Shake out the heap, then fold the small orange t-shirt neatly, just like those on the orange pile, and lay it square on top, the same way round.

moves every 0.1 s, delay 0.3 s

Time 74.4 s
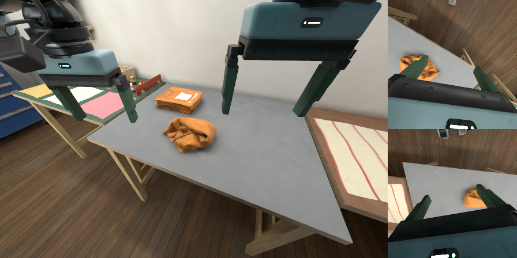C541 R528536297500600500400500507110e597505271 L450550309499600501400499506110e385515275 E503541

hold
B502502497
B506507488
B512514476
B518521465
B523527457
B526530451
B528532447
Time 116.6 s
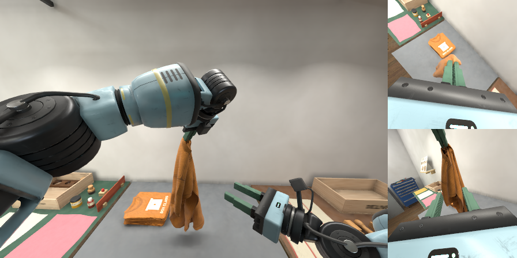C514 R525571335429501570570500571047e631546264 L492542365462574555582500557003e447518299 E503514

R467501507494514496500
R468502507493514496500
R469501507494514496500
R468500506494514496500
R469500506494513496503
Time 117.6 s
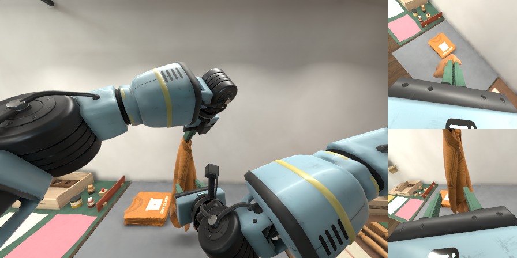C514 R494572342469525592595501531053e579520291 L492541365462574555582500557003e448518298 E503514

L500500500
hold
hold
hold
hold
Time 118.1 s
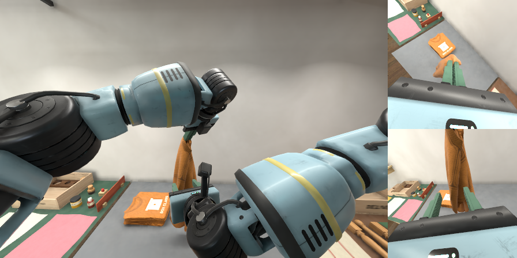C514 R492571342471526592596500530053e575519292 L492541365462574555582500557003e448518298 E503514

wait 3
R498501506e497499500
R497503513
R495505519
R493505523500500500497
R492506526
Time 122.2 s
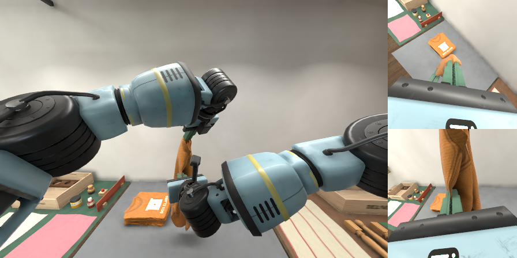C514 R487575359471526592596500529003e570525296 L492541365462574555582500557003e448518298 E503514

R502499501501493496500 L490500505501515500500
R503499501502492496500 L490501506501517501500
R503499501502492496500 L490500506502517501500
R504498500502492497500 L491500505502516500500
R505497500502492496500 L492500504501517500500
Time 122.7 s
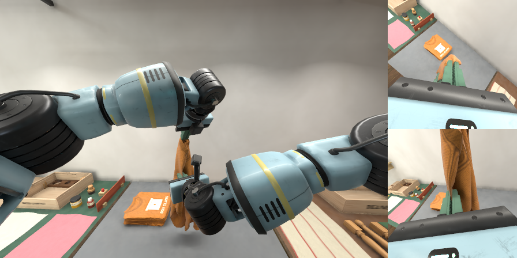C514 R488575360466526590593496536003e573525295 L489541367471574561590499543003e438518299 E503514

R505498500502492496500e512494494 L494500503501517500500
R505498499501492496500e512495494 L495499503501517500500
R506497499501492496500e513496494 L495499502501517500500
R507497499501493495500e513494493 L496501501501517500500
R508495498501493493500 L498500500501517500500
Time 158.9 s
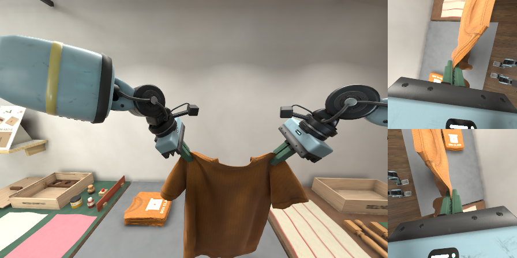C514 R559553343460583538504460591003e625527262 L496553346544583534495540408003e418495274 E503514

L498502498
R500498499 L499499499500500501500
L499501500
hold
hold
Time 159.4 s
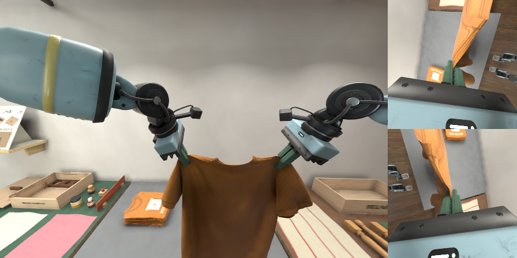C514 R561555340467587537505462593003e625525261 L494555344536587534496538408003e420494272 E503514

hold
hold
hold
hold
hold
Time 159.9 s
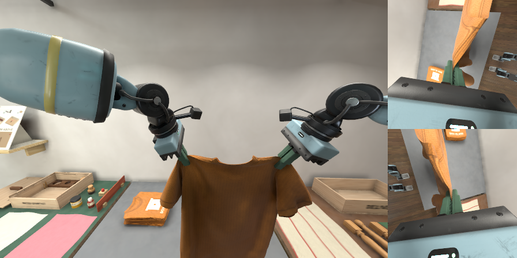C514 R561555340467587537505463593003e625525261 L494555344536587534495538407003e420494273 E503514

hold
hold
hold
hold
hold
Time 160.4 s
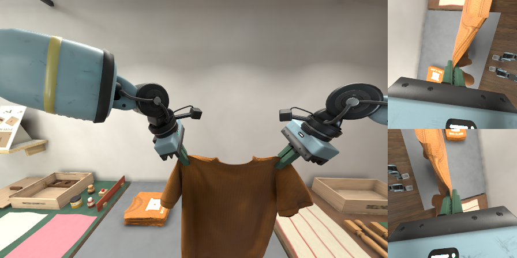C514 R561555340467587537505463593003e625525261 L494555344536587534495538407003e420494273 E503514

hold
hold
hold
hold
hold
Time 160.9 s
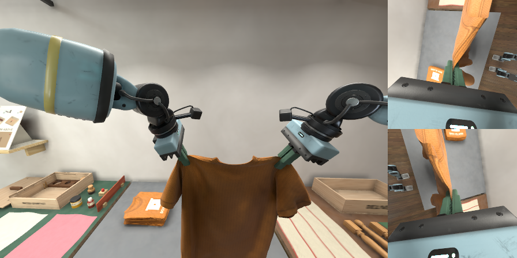C514 R561555340467587537505463593003e625525261 L494555344536587534495538407003e420494273 E503514

hold
hold
hold
hold
hold
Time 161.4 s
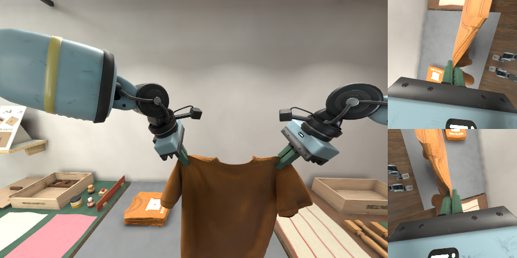C514 R561555340467587537505463593003e625525261 L494555344536587534495538407003e420494273 E503514

R501529522 L501529521e495523530
R502549536 L502549536e489544552
R500517513 L501517513e476537534
R499467480 L499466480e473509499
R500486487 L498485488e490506502
R501531515 L501531515e505519520
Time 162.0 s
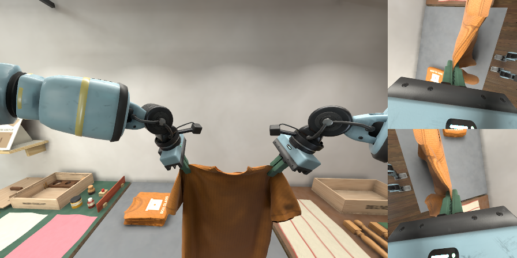C514 R562567348468588536505464593003e623528265 L494567352535588532495536407003e418503284 E503514

R501516511 L501517511e501507507
R500468484 L500468483e492483480
R499459470 L498459469e494481479
R498484478 L498484478e498494493
Le500501501
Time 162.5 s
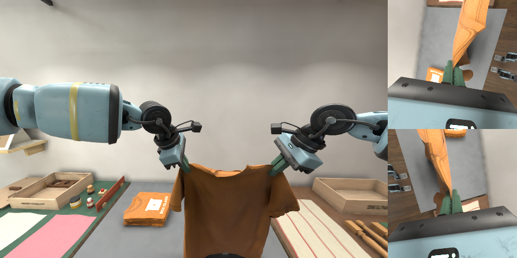C515 R562562344467587536505463593003e623528262 L494562348536587534496537407003e412509285 E503514

hold
hold
hold
hold
hold
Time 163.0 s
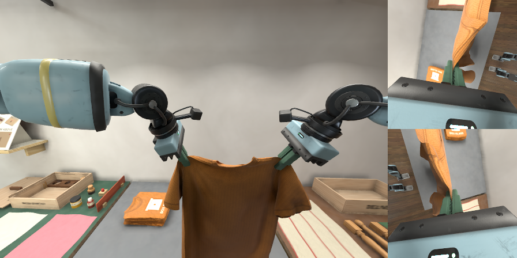C514 R562556340467587536505463593003e625525259 L494555344535587533495537407003e410505282 E503514

hold
hold
R500501501 L500501501
R500500501 L500500501
hold
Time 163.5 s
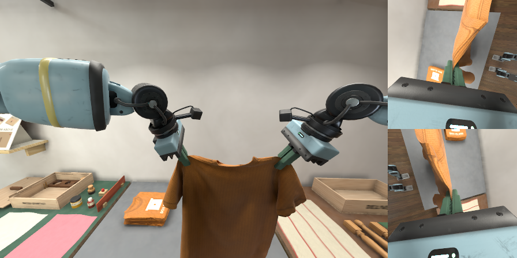C514 R561555340467587537505463593003e625525260 L494555344535587534495538408003e410505283 E503514

L500501501
hold
hold
hold
hold
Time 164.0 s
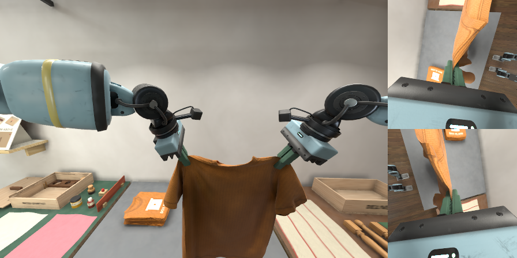C514 R562555341467587537505463593003e625525261 L494555345536587534495538408003e410505283 E503514

hold
hold
hold
hold
hold
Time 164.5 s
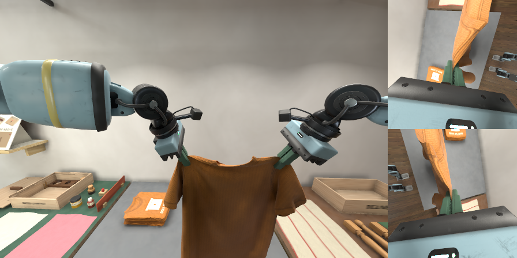C514 R562555341467587537505463593003e625525261 L494555345536587534495538408003e410505283 E503514

hold
hold
hold
hold
hold
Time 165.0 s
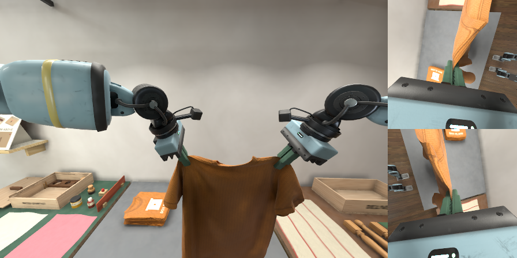C514 R562555341467587537505463593003e625525261 L494555345536587534495538408003e410505283 E503514

hold
hold
hold
hold
hold
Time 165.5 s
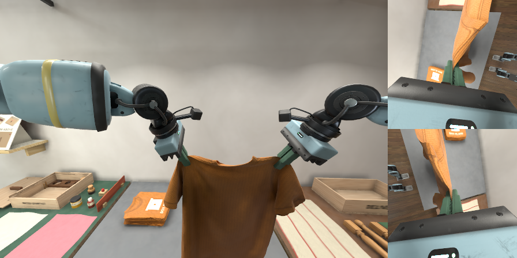C514 R562555341467587537505463593003e625525261 L494555345536587534495538408003e410505283 E503514

hold
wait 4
E499508
E497532
E494565
E492596
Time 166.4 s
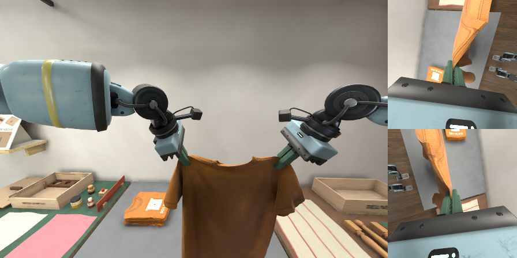C514 R562555341467587537505463593003e625525261 L494555345536587534495538408003e410505283 E503514

E491613
E492610
E493588
E496554
hold
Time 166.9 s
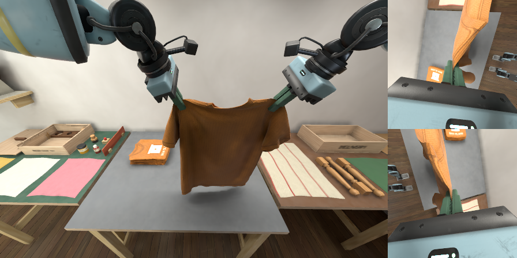C538 R558547343466587536502463593003e624516265 L490547344534587535499538407003e408496280 E501538

hold
hold
hold
hold
hold
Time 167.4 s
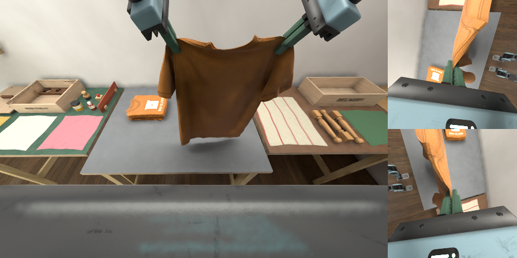C552 R555542345465587535500463593003e623511269 L488542345534587536501538407003e407491279 E500552

R501501491499500500500 L500500491498500500500
R501501481497500500500 L500501481496501499500e489505499
R500501470495499500500 L500501470495501499500e486504496
R500502463493499501500 L499503463494500499500
R500504461493500501500 L500503461493500499500
R501506463493500501500 L501506462492501499500e487506498
R501507465492499500500 L501507464492501499500e488508500
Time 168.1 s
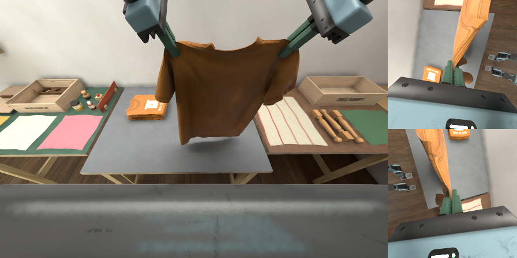C552 R555542338465588532499466594003e625512265 L488542337535588532500533406003e404492278 E500552

R500507466492499500500 L500508467492500499500
R500509467492500501500e510513492 L500509467492500499500
R500508467493500501500 L500508467493501499500
R501512467492499500500 L500512467492501500500
R500516468491499500500 L500516469490500500500
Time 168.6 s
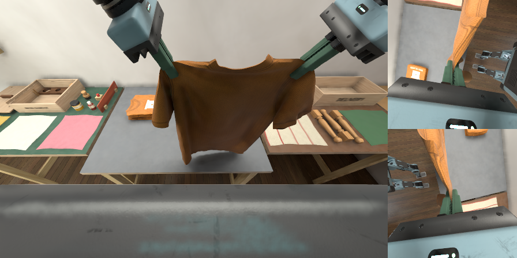C552 R556545317464591519499479598003e631516258 L488545317537591520501521402003e397494275 E500552

R500521470489500500500 L500521469489500500500
R501526472489500500500 L500526471490500500500
R501529479490500500500 L500529480491500500500e499506506
R500529487492500500500 L500530488492500500500
R500531495495500500500e502508500 L500530495494500500500
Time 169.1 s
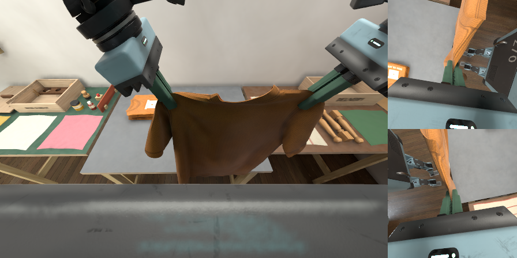C552 R555553300463593505499494600003e636522254 L488553300537593505501505400003e394496275 E500552

R500532499497500500500e503507500 L500531499497500500500
R500532500498500500500 L500533500498500500500
R500534499498500500500 L500535499498500500500
R500535499498500500500 L500535500498500500500
R500535500498500500500 L499536500
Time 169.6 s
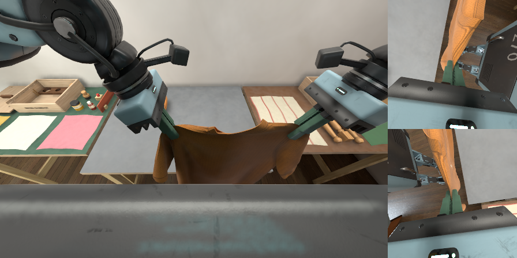C552 R556570294463593493499507600003e638528253 L488569293538592493501493400003e395500279 E500552

R500536500e500505503 L499537500498500500500e508510513
R500537499499500500500e500508504 L500537500
R500535500498500500500 L500535500498500500500
R501536500 L500536499
R500534501499500500500 L500534501499499500500
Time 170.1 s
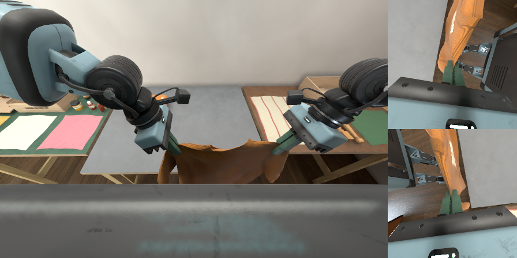C552 R555590293463592490499511599003e639534255 L488589293537592490500489401003e398506287 E500552

R500534501499500500500 L499534502
R500533505 L499534506499500500500e505524514
R500532509e496513512 L500533509e498535514
R499533513e494514514 L500533513e495538513
R499532515e493511517 L499532515e499533511
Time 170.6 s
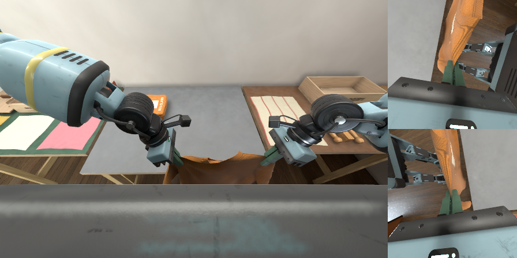C552 R556609293463592487499514599003e638539259 L488608293538592487501486401003e404514295 E500552

R500524514e493506514 L500524513e498526507
R501517509e495505509 L500517509e496523504
R500509505e497502504 L500508505e496514501
Re500501501
L500500500
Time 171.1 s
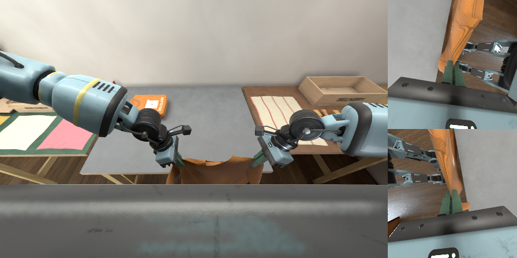C552 R555625300463592487499514599003e635545267 L488625299537592486500485401003e404532301 E500552

hold
hold
hold
hold
hold
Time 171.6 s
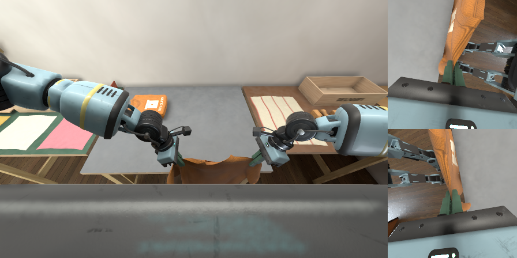C552 R555628301463592487499513599003e634546269 L488628301537592487500486401003e403536302 E500552

R500500499 L500499499
R500499498 L500498498
R500498497 L500498498
hold
R501500500
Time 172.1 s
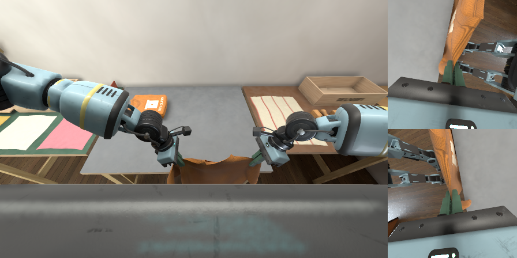C552 R555628301463592487499513599003e634546269 L488628301537592487500486401003e403536302 E500552

hold
L500500500
hold
hold
hold
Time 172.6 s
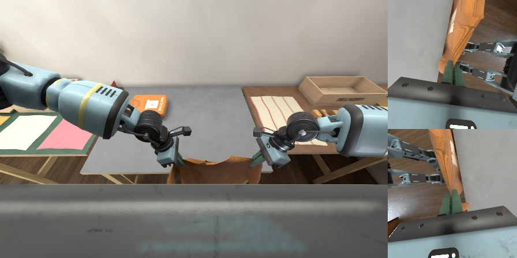C552 R556628300463592487499513599003e634546268 L488627300537592487500486401003e403535302 E500552

hold
hold
hold
hold
hold
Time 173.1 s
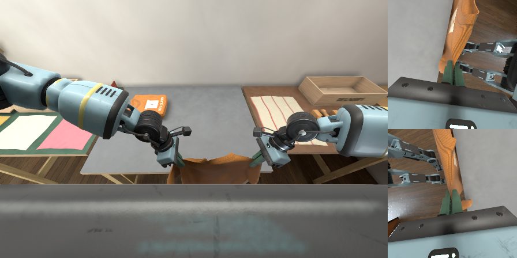C552 R556628300463592487499513599003e634546268 L488627300537592487500486401003e403535302 E500552

hold
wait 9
R500505503498500500500 L500505503499500500500
R500511508496500500500 L500511508497500500500
R499516513495501500500 L500516513495500501500
R499519517494500499500 L500519517494500501500
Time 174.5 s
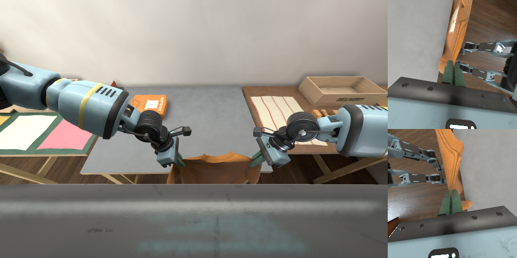C552 R556628300463592487499513599003e634546268 L488627300537592487500486401003e403535302 E500552

R500519518494500499500 L500520518494500501500
R500518519494500499500 L500518519494500501500
R500516520493500499500 L500515520494500501500
R500513521494500499500e481507521 L500513521494500501500
R500511523496500499500 L500512523
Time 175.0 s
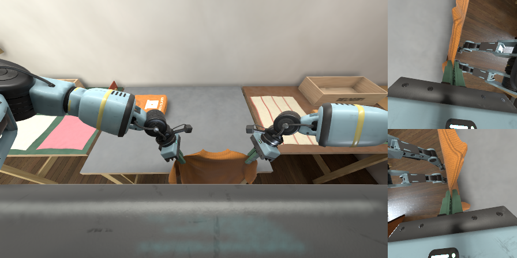C552 R556636308464591478499523597003e628550277 L488636307536591479501477403003e404546304 E500552

R500510524498500498500 L500511524498501501500
R500510525 L500509525
R500509526499500499500 L500509526499500501500e515509503
R500508527499500499500 L499507527499500501500
R500506528 L499506528
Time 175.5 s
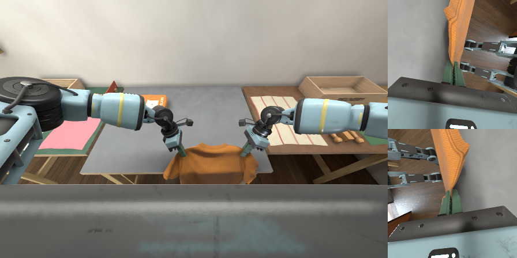C552 R556643319466589470500532595003e619554287 L488643319534589470500468405003e409556305 E500552

R500506528499499498500 L500506528500500501500
R500504528500499498500 L500504528501500502500
R500503528503500499500 L500503528502501502500
R500503528505500499500 L500503528504501501500
R501503528505500498500 L500502528505500501500
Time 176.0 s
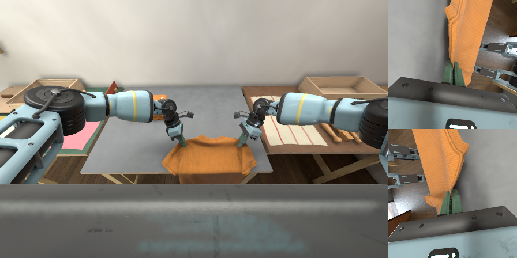C552 R556647335468589468500534594003e608560296 L487647334532589469501467406003e418562307 E500552

R500503529505500498500 L499502529506500501500
R500502529505500499500 L499502529506500501500
R500502528505500499500 L500502529505500502500
R500501524505500499500 L500501524504500502500
R500501517 L500501516503500501500
